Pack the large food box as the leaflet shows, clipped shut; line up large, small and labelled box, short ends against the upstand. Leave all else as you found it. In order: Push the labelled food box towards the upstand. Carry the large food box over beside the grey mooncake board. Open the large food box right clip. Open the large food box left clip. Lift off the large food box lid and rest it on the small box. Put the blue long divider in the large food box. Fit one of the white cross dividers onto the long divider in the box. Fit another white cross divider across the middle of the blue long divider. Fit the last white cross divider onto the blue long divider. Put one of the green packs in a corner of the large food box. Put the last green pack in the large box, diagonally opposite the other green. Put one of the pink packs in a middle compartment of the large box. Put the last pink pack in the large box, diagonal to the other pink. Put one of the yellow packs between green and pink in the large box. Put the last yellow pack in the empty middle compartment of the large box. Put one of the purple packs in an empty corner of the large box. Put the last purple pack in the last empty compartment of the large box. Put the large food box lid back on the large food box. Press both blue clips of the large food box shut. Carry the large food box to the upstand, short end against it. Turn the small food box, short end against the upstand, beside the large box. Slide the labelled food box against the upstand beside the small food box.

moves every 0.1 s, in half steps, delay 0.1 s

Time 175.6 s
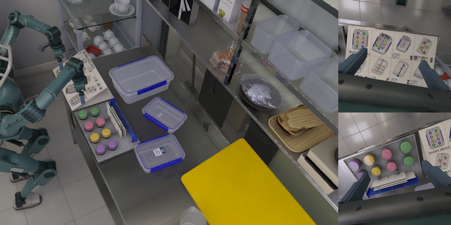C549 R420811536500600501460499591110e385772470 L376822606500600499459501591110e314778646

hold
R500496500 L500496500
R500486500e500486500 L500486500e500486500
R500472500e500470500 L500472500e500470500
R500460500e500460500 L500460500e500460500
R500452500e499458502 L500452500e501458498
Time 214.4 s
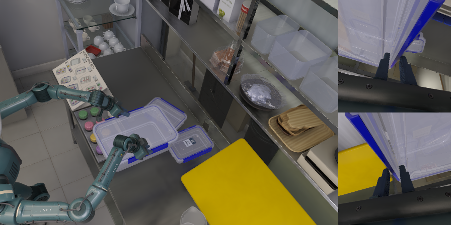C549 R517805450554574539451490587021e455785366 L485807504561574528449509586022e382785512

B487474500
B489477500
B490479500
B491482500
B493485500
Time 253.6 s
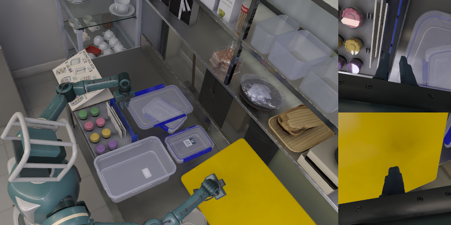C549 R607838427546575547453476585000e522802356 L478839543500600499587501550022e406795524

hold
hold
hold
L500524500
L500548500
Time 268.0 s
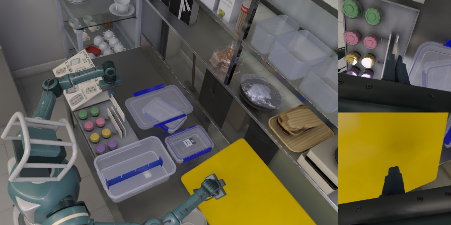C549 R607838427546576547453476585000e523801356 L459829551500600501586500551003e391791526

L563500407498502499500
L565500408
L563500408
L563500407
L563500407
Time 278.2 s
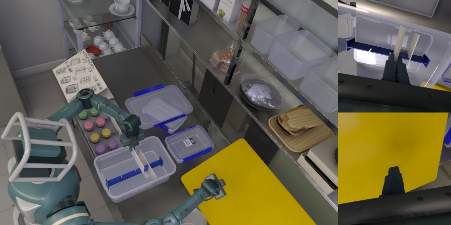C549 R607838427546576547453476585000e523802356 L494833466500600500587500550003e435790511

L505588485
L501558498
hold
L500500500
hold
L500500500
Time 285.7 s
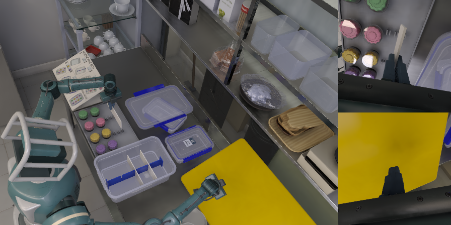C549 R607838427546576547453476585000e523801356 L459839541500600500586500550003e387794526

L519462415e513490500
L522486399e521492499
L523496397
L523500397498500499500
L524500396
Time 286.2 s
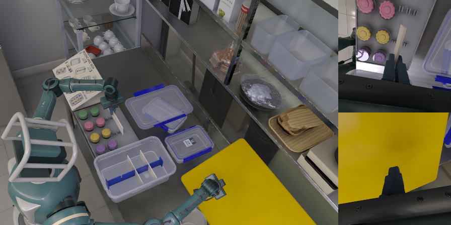C549 R607838427546576547453476585000e523802356 L464829519499600501586500550003e392790525

L522502395
L523500397
L523500397
L521500396
L521500396498502499500e568490481
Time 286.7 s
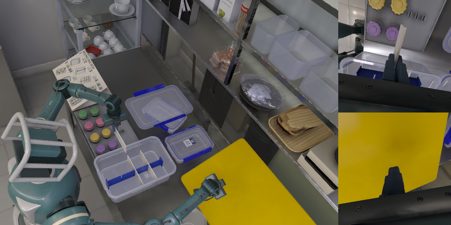C549 R607838427546576547453476585000e523802356 L470829491500600501586500550003e405790524

L523500397e574488475
L523500397e576490469
L522506399497500501500e577494463
L520528409
L517554428
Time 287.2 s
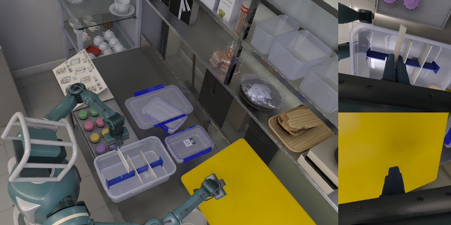C549 R607838427546576547453476585000e523802356 L477829463500600500587500550003e426788516

L509580455
L504588484
L501560498
L499520502
hold
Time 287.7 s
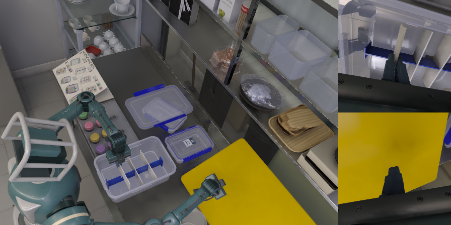C549 R607838427546576547453476585000e523802356 L479847453500600500587500550003e433797512

hold
L499506502
L499516502
L499522502
L499526502
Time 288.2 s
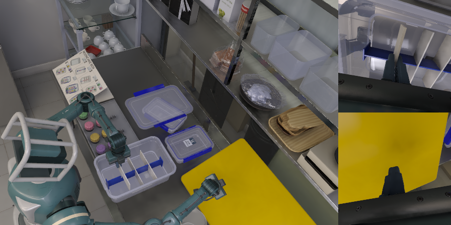C549 R607838427546576547453476585000e523802356 L479849453500600500587500550003e433798512

L500530500
L500532500
L502530501
L502530501
L501532498
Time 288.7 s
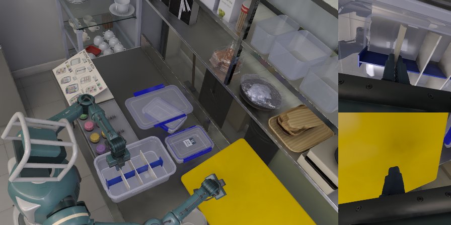C549 R607838427546576547453476585000e523802356 L479857453500600500587500550003e433802512

L500532500e497508501
L500532500
L500528500
L500518500
hold
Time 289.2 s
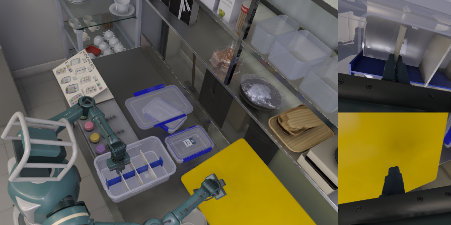C549 R607838427546576547453476585000e523802356 L479866453500600500587500550003e432805511

hold
L500502500498500499515
hold
hold
hold
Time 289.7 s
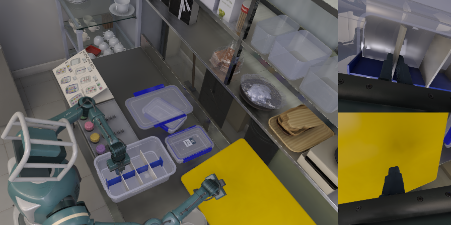C549 R607838427546576547453476585000e523802356 L479867453500600500587500550015e432806511

hold
hold
L500452500
L500406500
L499390502
L497398510502498501540
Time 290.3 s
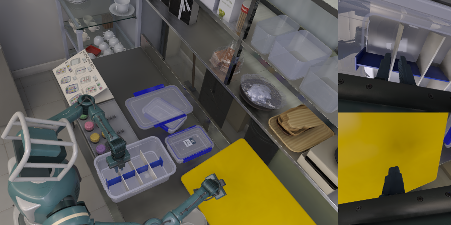C549 R607838427546576547453476585000e523802356 L479856453500600500587500550018e432801512

L498418539502490501540
L495446572499482502540
L490478594499476502540e431488539
L487504604500472500540e425500536
L482514605500472500532e420506533
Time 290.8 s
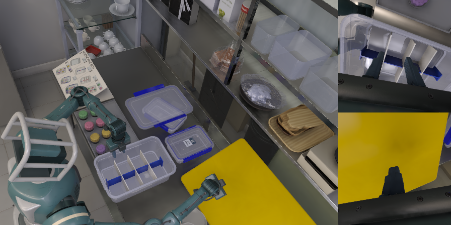C549 R607838427546576547453476585000e523802356 L477838466500600500580500560048e424792518

L476516604500474500500e421506527
L467516604502474501500
L462518602502474501500
L457516597500472500500
L452516594500472500500
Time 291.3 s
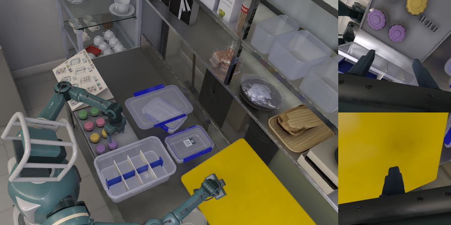C549 R607838427546576547453476585000e523802356 L470842495500600500563500578080e402794525

L446516593502474501500
L441516589502472501500
L438516587500472500500
L436516586500470500500
L434518585502470501500
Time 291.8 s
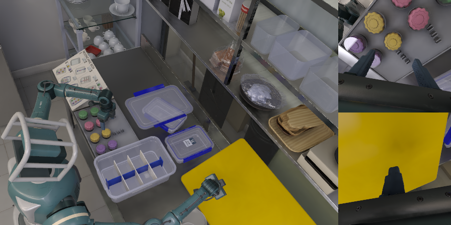C549 R607838427546576547453476585000e523802356 L455847519500600499540501592080e380796525

L436518586502470501500
L441518589500470500500
L448516593500470500500
L451518596502470501500
L457516588502474501500
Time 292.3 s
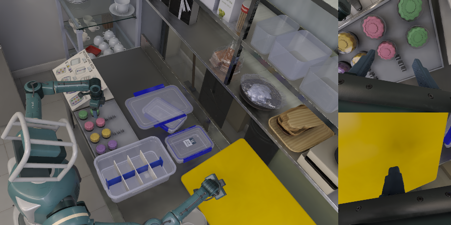C549 R607838427546576547453476585000e523802356 L438851544500600499512501599080e367796522

L474510554500484500500
L493502519
hold
L501498498503500499500
hold
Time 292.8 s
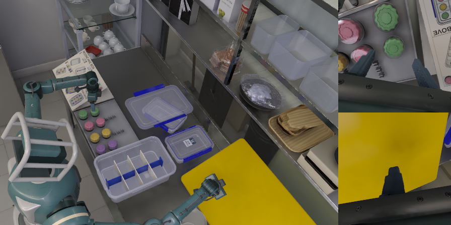C549 R607838427546576547453476585000e523802356 L432854556500600499499501600080e366796522

L500500500
L500506500
L499530497
L496556494e499502502
L496564494e504502502
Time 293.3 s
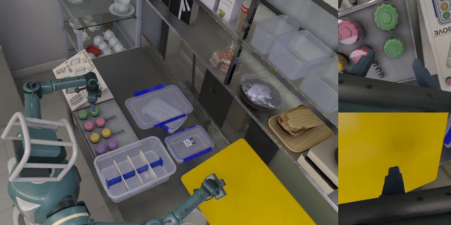C549 R607838427546576547453476585000e523802356 L432856556500600500499500600080e365796522

L499554497
L500532500
hold
L500500500
L500500500500500500471
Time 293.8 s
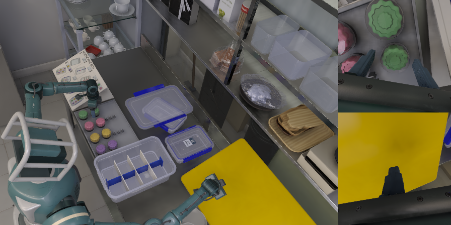C549 R607838427546576547453476585000e523802356 L431867555500600500499500600080e366797522

hold
hold
hold
hold
hold
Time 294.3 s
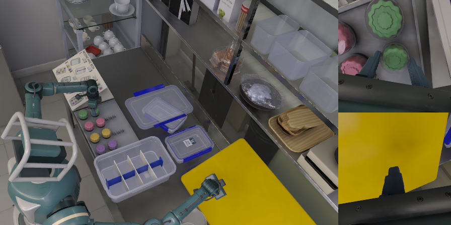C549 R607838427546576547453476585000e523802356 L431867555500600500499500600057e366797522

hold
L500500500500500500492
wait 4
L500456500
L500412500
L501390498
L506392492
L527408473499496502500
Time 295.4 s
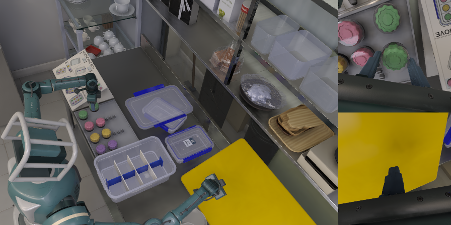C549 R607838427546576547453476585000e523802356 L431852555500600500499500600056e364795522

L550432451499492502500
L567460435500490500500
Re500502500 L578482427498490499500e552492513
L579494424498488499500
L579496424498488499500
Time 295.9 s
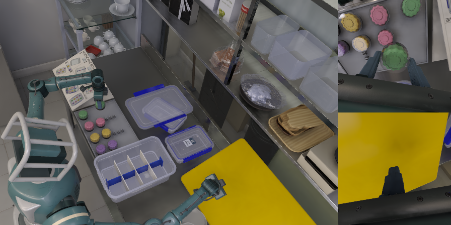C549 R607838427546576547453476585000e523802356 L445836542500600500492500600056e374793524

L580496422498490499500
L580496422500490500500
L580496422500488500500
L579494424498488499500
L579494424498488499500e587492488
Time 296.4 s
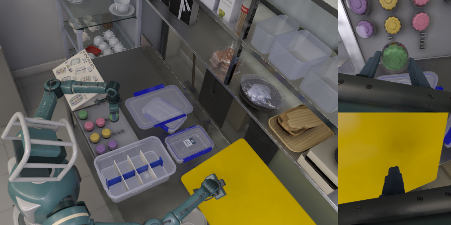C549 R607838427546576547453476585000e523802356 L467835521499600500481499598056e394793525

L579494424500488500500e582488484
L579494424501490498500
L578494423499490497500
L580494422498488499500
L579496424500488500500
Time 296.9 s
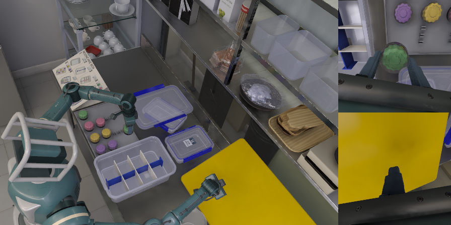C549 R607838427546576547453476585000e523802356 L489834500500600500471500596056e418791520

L579496424500490500500e585488449
L578494423498490499500
L579494424499488497500
L579494424501488498500
L579496424500488500500
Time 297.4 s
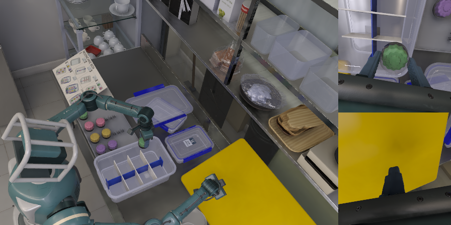C549 R607838427546576547453476585000e523802356 L511832479499600500460500592056e442789505

L577500425500490500500
L571522431501490498500
L561548442501492498500e543514421
L537580467e524534454
L514594489499498497500e509546487
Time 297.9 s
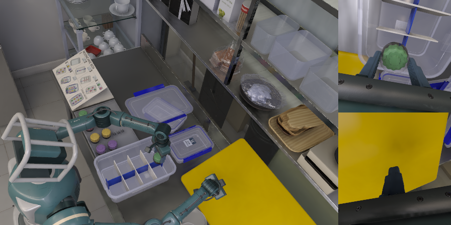C549 R607838427546576547453476585000e523802356 L530837460499600500451499587056e459789481

L502566501e501536503
L499522502e500510504
L500500500500500500500
hold
hold
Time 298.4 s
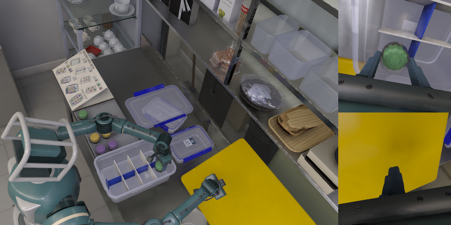C549 R607838427546576547453476585000e523802356 L532850458500600500451500587056e460796479

L499532502
L500564504
L500576504
L500568500
L500552500
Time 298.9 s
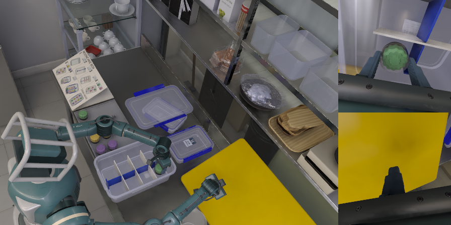C549 R608838427546576547453476585000e523802356 L532861459500600500451500587056e460801478

L500534500500500500510
L500516500
hold
L500500500
hold
hold
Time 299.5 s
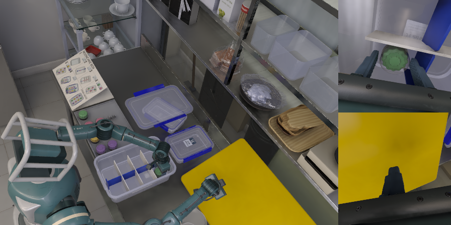C549 R607838427546576547453476585000e523802356 L532869459500600500451500587066e460806477

L500454500
L500406500e503450513
L500386500e504436509
L496394503500500500514e502442510
L486398511
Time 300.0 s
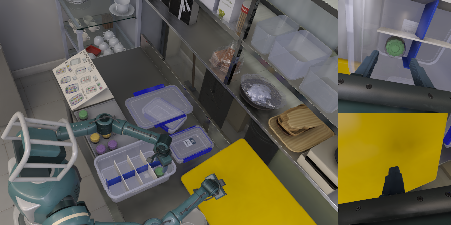C549 R607838427546576547453476585000e523802356 L532850459500600500451500587066e460797479

L469408525
L444444543
L425482558
L414506566e426506597
L414516566
